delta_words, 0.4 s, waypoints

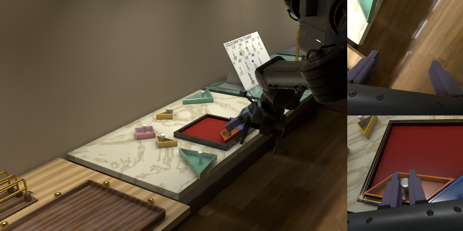R 206 705 1680, -75 60 27, 33 -1 94, 17. L 240 571 1206, -17 93 34, 93 26 -25, 94. Base. Camera 770, -2 36 93, 100 4 0

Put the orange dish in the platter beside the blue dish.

R right 0 open 27 L right 0 B500500500
